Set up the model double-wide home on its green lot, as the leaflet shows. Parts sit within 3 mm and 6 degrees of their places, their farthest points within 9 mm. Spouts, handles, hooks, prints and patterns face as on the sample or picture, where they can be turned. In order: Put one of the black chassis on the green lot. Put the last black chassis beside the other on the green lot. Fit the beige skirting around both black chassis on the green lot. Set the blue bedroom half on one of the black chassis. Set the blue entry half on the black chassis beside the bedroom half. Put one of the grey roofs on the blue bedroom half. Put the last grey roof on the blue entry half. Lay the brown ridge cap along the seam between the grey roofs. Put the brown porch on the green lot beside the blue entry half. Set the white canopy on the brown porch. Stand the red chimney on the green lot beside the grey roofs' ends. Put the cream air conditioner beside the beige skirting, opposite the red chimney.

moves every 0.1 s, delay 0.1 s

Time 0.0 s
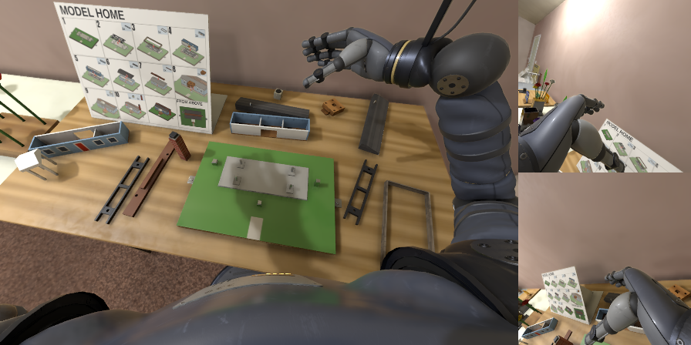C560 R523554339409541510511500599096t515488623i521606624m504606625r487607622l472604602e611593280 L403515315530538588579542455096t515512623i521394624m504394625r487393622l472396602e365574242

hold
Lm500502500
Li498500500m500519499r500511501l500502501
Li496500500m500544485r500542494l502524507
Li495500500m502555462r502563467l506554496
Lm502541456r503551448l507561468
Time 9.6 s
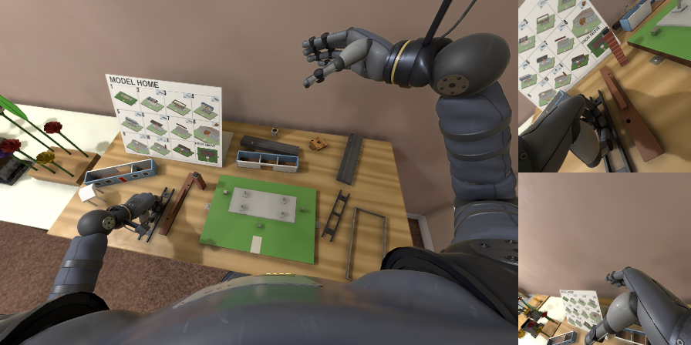C560 R523554339409541510511500599096t515488623i521606624m504606625r487607622l472604602e612593280 L408670305500600500477500403000t517465606i519446608m506456569r491460561l480461556e404618203

L500499500
L500494500i501505497m500500497r500499497l500500498
L500488500
L500486500m500500497l500499498
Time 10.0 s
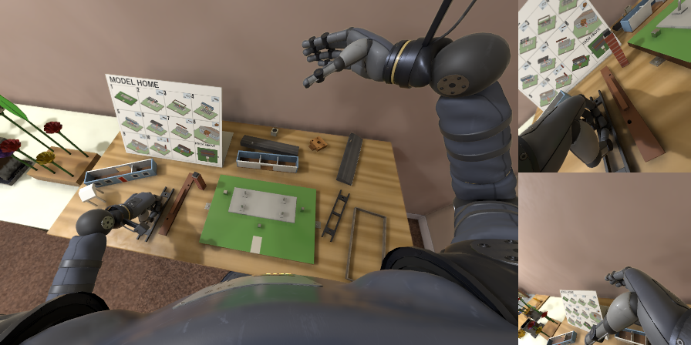C560 R523554339409541510511500599096t515488623i521606624m504606625r487607622l472604602e612593280 L408668305500600500477500403000t517465606i519446608m506456566r491460558l479461553e404618203

L500487500
L500491500m500499498r499499499
hold
Lm500499499r499499499l500499499
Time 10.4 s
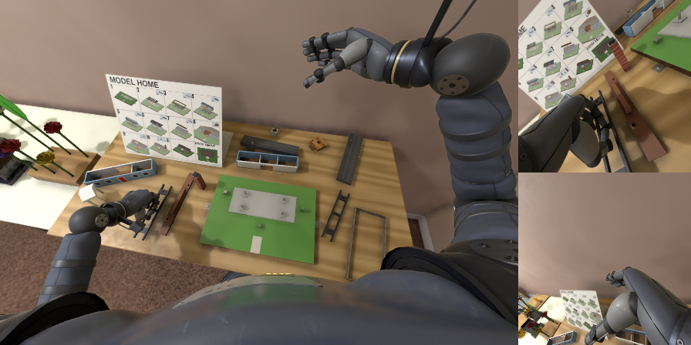C560 R523554339409541510511500599096t515488623i521606624m504606625r487607622l472604602e612593280 L408664305500600500477500403000t517465606i519446608m506456563r490459557l479460552e402617203

hold
L501499500
L507496498500503500500r500498499l500499500
L514492496500507500500
L523489494500512500500
L533488493500516500500
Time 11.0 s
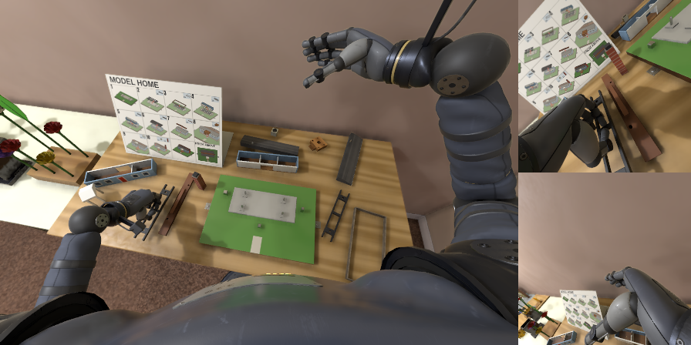C560 R523554339409541510511500599096t515488623i521606624m504606625r487607622l472604602e612593280 L411662304500600500472500404000t517465606i519446608m506455563r490457556l478458551e402616203

L542487493500520500500e495499506
R500500500 L548487494500522500500
L551489495500523499500
L551490497500523499500
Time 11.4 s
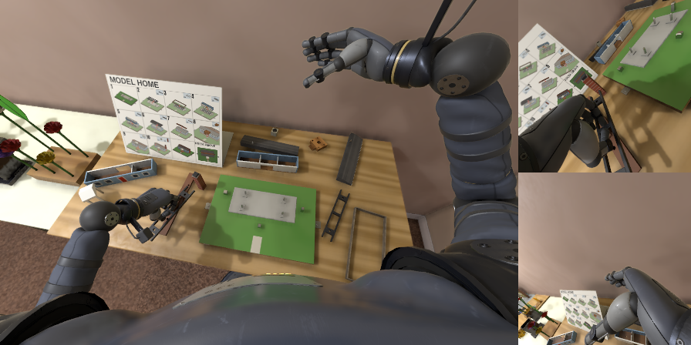C560 R523553339409541510511500599096t515488623i521606624m504606625r487607622l472604602e612593280 L429656301500600500445500416000t517465606i519446608m506455563r490457556l478458551e399616205

L552492498500524499500e504509528
L553494500500524499500
L553495502500524500500
L552496504500525500500
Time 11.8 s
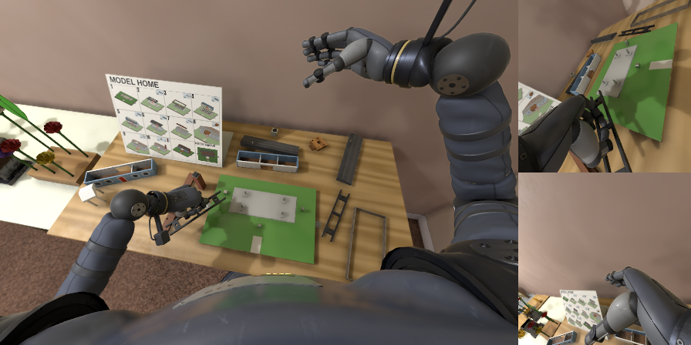C560 R523553339409541510511500599096t515488623i521606624m504606625r487607622l472604602e612593280 L452653300500600500419500441000t517465606i519446608m506455563r490457556l478458551e400619217

L552498505500526499500e521511543
L552500505500526499500e526510543
L552502506500525499500e529507543
L551503506500524499500
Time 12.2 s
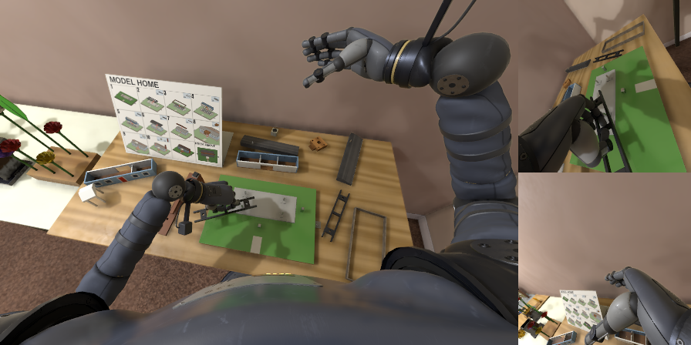C560 R523553339409541510511500599096t515488623i521606624m504606625r487607622l472604602e612593280 L475652302500600500403500477000t517465606i519446608m506455563r490457556l478458551e409624236

L549505505500520499500
L544507504500516499500
L533507503500512500500
L521506502500508500500e512498515
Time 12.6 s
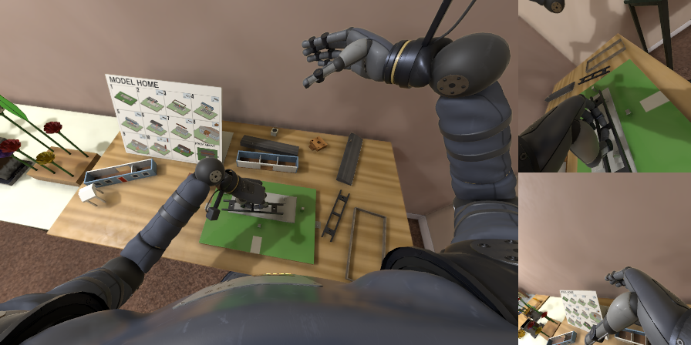C560 R523554339409541510511500599096t515488623i521606624m504606625r487607622l472604602e611593280 L496655304501600500400501509000t517465606i519446608m506455563r490457556l478458551e422625252

L509504501e503498508
hold
hold
hold
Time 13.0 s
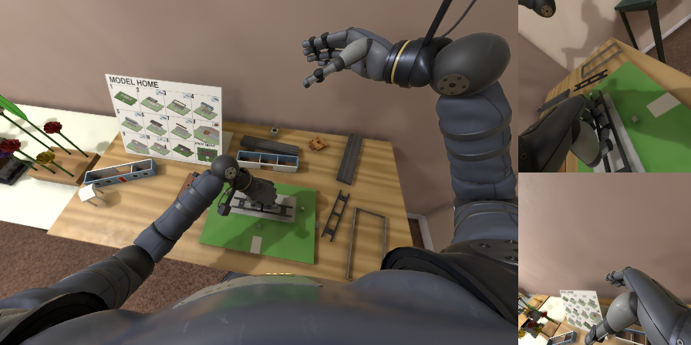C560 R523553339409541510511500599096t515488623i521606624m504606625r487607622l472604602e611593280 L502656305501600500401501516000t517465606i519446608m506455563r490457556l478458551e426624257

hold
hold
L500500500
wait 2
L500504499500500499500
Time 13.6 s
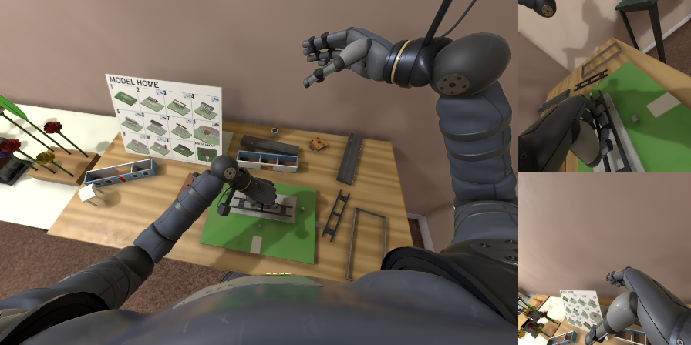C560 R523553339409541510511500599096t515488623i521606624m504606625r487607622l472604602e611593280 L502656305501600500401501516000t517465606i519446608m506455563r490457556l478458551e426624257

L500508499
L500509500
L500508500
L500508500
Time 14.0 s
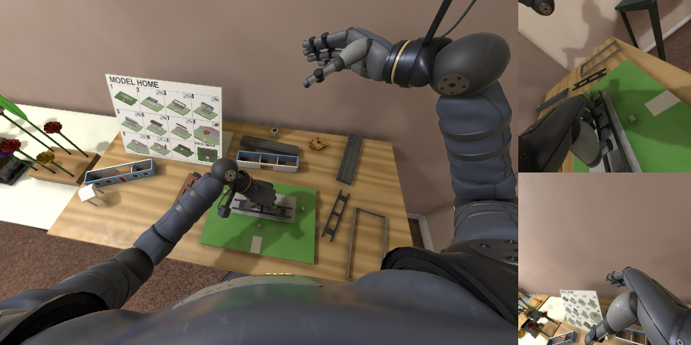C560 R523553339409541510511500599096t515488623i521606624m504606625r487607622l472604602e611593280 L502660305502600500401502516000t517465606i519446608m506455563r490457556l478458551e425624256

L500509500
L500509500
L500507500
L500504500
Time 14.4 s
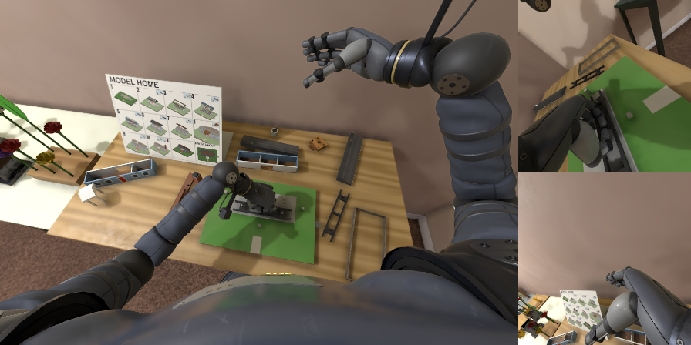C560 R523553339409541510511500599096t515488623i521606624m504606625r487607622l472604602e611593280 L502664305502600500401502516000t517465606i519446608m506455563r490457556l478458551e426625255

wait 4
Lt500498500i500503499
Lt500501500i500501500
Lt500502500i500498500
Lt500503500i500497500
Lt500504501i499496500
Lt500504501i499493500m500501503r500501502l500501501
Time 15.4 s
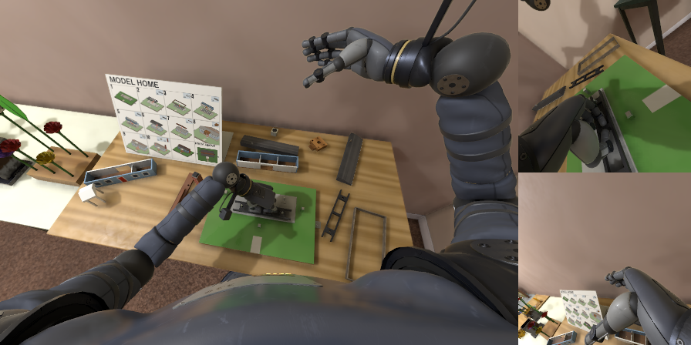C560 R523553339409541510511500599096t515488623i521606624m504606625r487607622l472604602e611593280 L502664305502600500401502516002t517467606i519444608m506455563r490457556l478458551e426625255

Lt500501500m500501507r500504504l501502505
Lm500502507r500501505l500501503
Lm500500507r500501503l501501505
Lt500499500m500500505r500499504l501501504
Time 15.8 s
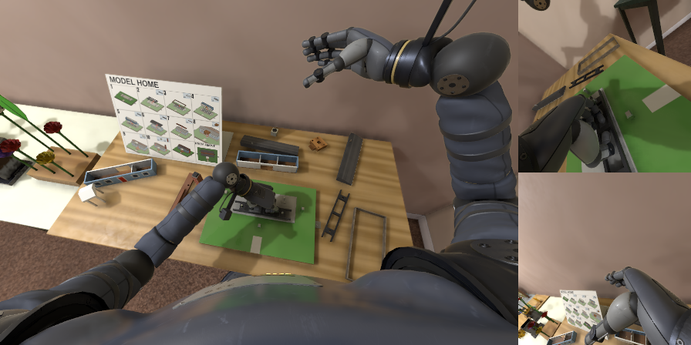C560 R523553339409541510511500599096t515488623i521606624m504606625r487607622l472604602e611593280 L502664305502600500401502516008t517470607i518438608m506457569r490460559l478460554e426625255

Lm500500502r500500504
Lm500500502l500501502
Lr500500502l500500502
Rm500499500 Lr500500502
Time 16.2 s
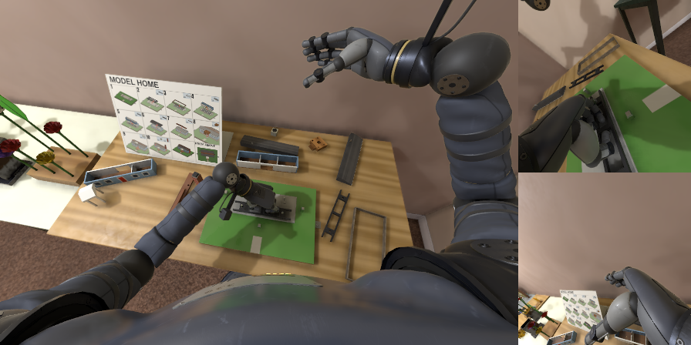C560 R523553339409541510511500599096t515488623i521606624m504606625r487607622l472604602e611593280 L502664305502600500401502516007t517469607i518437608m506457574r490459564l478461559e426625255

Ri498500500m500485500r500492501l500499501
Ri496500500m500453485r500462496l502480507 Lr500501501
Ri495500500m501445465r502437471l505448498
Rm502459453r502447450l507438471
Ri498500500m502483464r502474452l505459452
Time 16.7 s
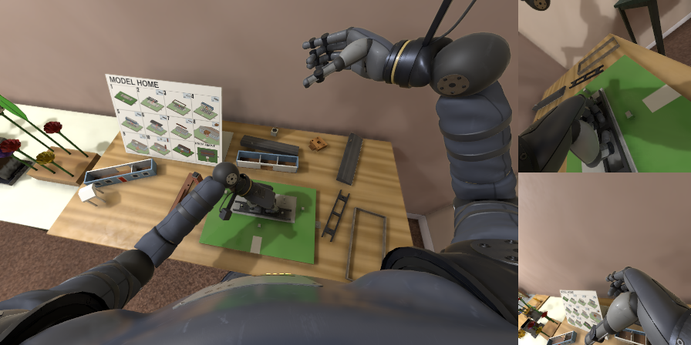C560 R523553339409541510511500599080t515488623i517606624m504561610r487566616l474580609e611593280 L502664305502600500401502516007t517469607i518437608m506457574r490460566l478461560e426625255

Rm501495483r501496473l502486462
Rm501498495l500500483
hold
R500502500500502500500t500508501i500492501r500500499l501501498 L499496499
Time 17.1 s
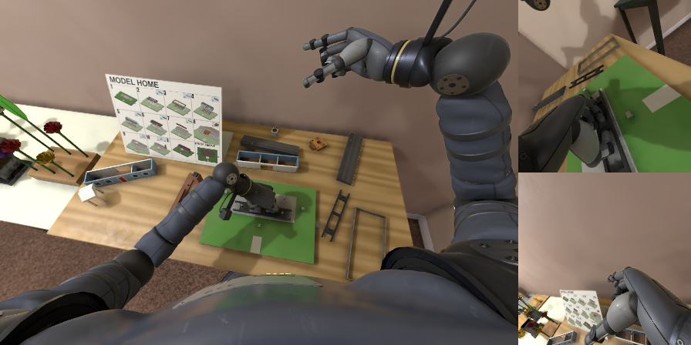C560 R523553339409541510511500599071t515488623i516605624m506544575r490540568l478538562e611593280 L502664305502600500401502516007t517469607i518437608m506457574r490460566l478461560e426625255

R502506501499504499500t500512501i500489501r500500499 L499488499
R503509501498508498500t500513501i500487501 L496482502498498500500
R504510501496513497500t500511497i499487491l500500499 L489479505496493499500
R504511502493518497500t500511491i500486486 L480481508494487497500
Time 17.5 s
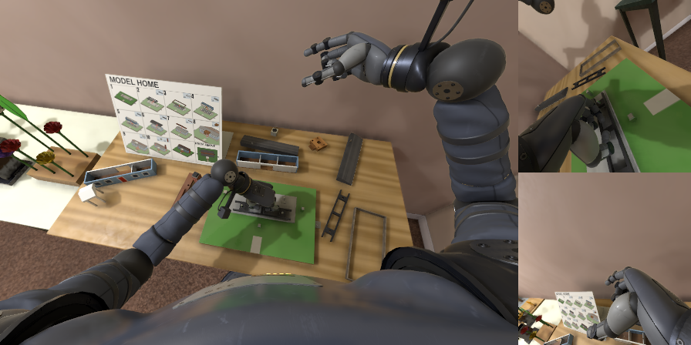C560 R524556339411542516518501598054t515499624i516594625m507543575r490540566l479539560e612594279 L501660305502600499401502515007t517469607i518437608m506457574r490460566l479461560e425624255

R503512501490521497500t501513483i501488484 L471484511492482495500
R503516500486524496500i501490490 L465485513490479494500
R504520499481527496500t500511491i501490496e482482536 L463486513490478492500
R506523497479527495500t500511497i501490499e488471535 L466487512491479491500
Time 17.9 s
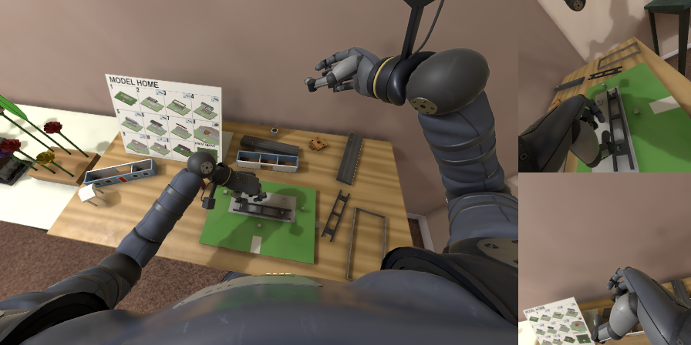C560 R526562340421550535548514587030t517515610i516576609m507543575r490540566l479539560e608591287 L490652309510599489401509488007t517469607i518437608m506457574r490460566l479461560e418624252

R508525495480524494500t501510499i501495500e493468528 L470490510492482491500
R508526495481521495500t501509499i500495500e501460521 L474491509492484492500
R508527494482520494500t500499500i500499500e508446518 L475491508493485493500
R510528492482520493500t500497499i501495499m500500498r500500498l500500498e509441514 L475491508493485493500
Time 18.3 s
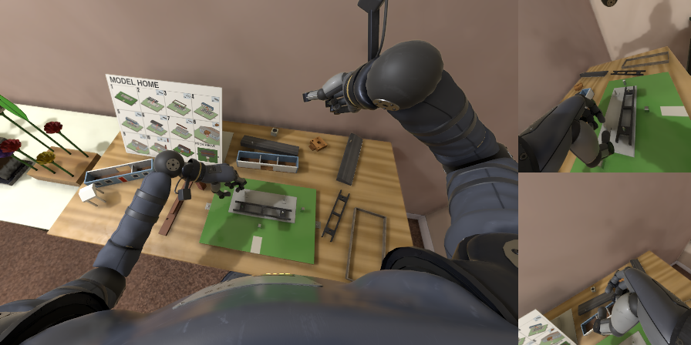C560 R529574339440567544576531556014t517526607i517567608m507543575r490540566l479539560e605577299 L477647314528594481411518459007t517469607i518437608m506457574r490460566l479461560e412623245

R510529491483520492500t500499500i500498500m500501500r500500499l501500500e501448512 L475491508493485492500e496500488
R510533489483522491500t500503500r500500501l500500501e492455514 L471491508492484492500e496501488
R512538487482525489500t501504500m500500501r500500501l500500501e483462517 L467490509491482491500
R514540486482528488500t500501500i500499500e478473517 L464489511490480490500e495500493
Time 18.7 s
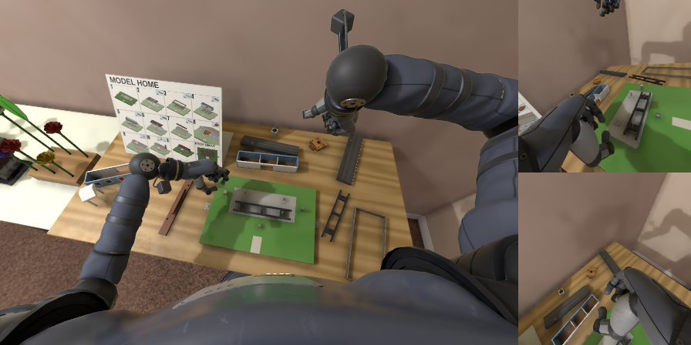C560 R535588335463584540593531521013t517526607i518564608m507544574r490540565l479539559e605554305 L466642317543588479426522437007t517469607i518437608m506457574r490460566l479461560e409623239

R514542485483531488500t500502499i500496499m500500498r500500498l500500498e476485516 L463489511490479490500e494497487
R514544484484533488500t500500499i500499500m499500500r500500499l501500500e476490515 L463489510491478490500e496496492
R515545483485535490500t500503499i500498499m500500499r500500499l501500499e478491512 L464489509492477491500e496499485
R516544483487536492500t500501500i500502500m500500501r500500501l500500501e482490509 L468489508494479491500
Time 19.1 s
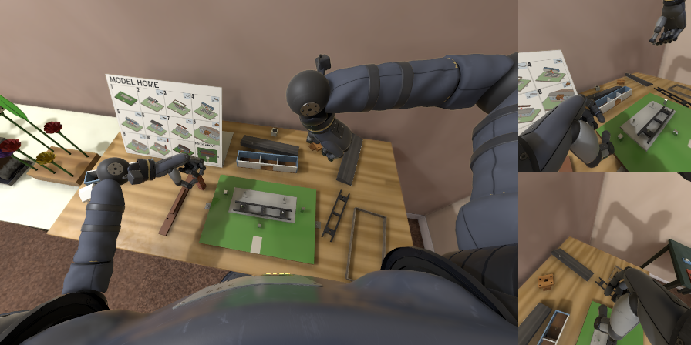C560 R542607328495596526594513470009t517529606i518562607m506544573r490540565l479539559e595546312 L450637322562576484453520414007t517469607i518437608m506457574r490460566l479461560e407623233

R517542483490537494500t500501501e490498505 L473490507496482492500
R518541483492538496500e503514499 L479493506497486494500
R518542483493538498500e514525493 L485495504499491496500
R518541484496538500500e523528487 L491496503500495498500
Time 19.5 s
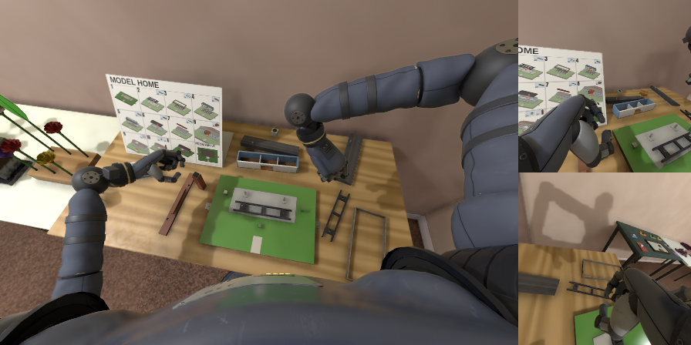C560 R550626320515599507563496422009t517530606i518564607m506544574r490540566l478539560e591546315 L438632326574567498481517403007t517469607i518437608m506457574r490460566l479461560e407623228

R519540483498538502500e530529480 L497498501500498499500
R519539482500538503500 L500500500
R518537483503537504500
R516534485505533505500
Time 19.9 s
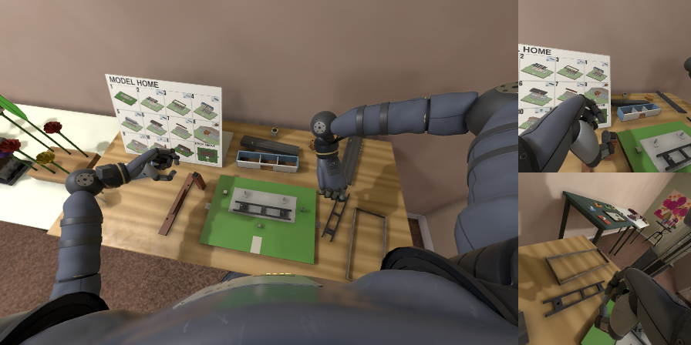C560 R558644311514599494508493401009t517530606i518564607m506544574r490540566l478539560e603558306 L436631327575566501487517402007t517469607i518437608m506457574r490460566l479461560e407623227

R515530486505529506500
R513525488505524505500
R510520490504519504500
R507515492503514503500
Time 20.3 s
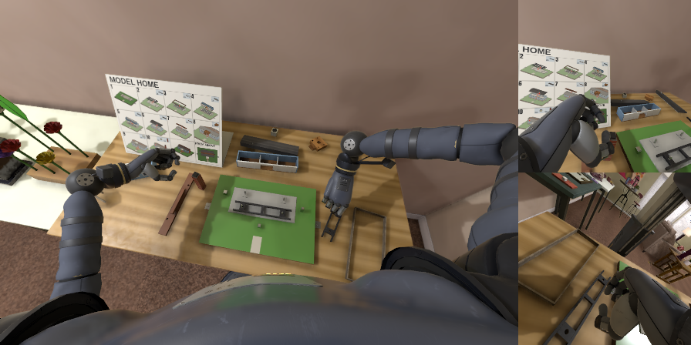C560 R564658306505600497464499407009t517530606i518564607m506544574r490540566l478539560e616563293 L436631327575566501486518402007t517469607i518437608m506457574r490460566l479461560e407623227

R505511494502509503500
R503506497501505502500
R502502499
hold
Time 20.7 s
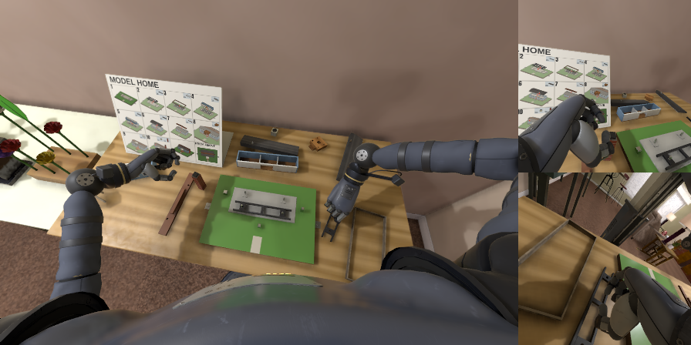C560 R567663303500600500449500414009t517530606i518564607m506544574r490540566l478539560e620564288 L436631327575566501486518402007t517469607i518437608m506457574r490460566l479461560e407623227

hold
hold
hold
R499508500
R499516499
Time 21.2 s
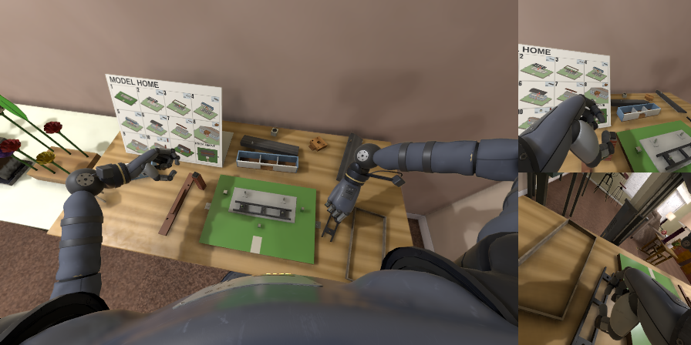C560 R567664303500600500449500414009t517530606i518564607m506544574r490540566l478539560e620564287 L436631327575566501486518402007t517469607i518437608m506457574r490460566l479461560e407623227

R499517499
R500513500
R500507500
hold
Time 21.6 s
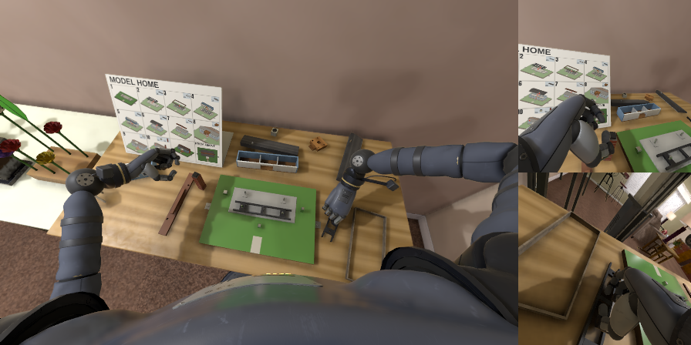C560 R567670303500600499449500414009t517530606i518564607m506544574r490540566l478539560e618568289 L436631327575566501486517402007t517469607i518437608m506457574r490460566l479461560e407623227

hold
Rt500505500i500496501
hold
Ri500495500
Ri500495500
